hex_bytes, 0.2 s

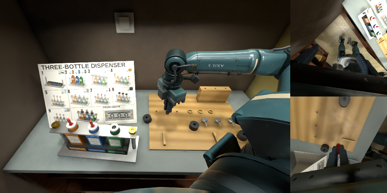R 92 399 379, 0 100 1, 44 0 -90, 8. L -381 8 17, 0 100 0, 82 0 58, 110. Base. Head -35 41. Camera 550, 0 66 75, 100 0 0

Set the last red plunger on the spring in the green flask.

5567E7729800800800F04800800800800800800000800800800800800
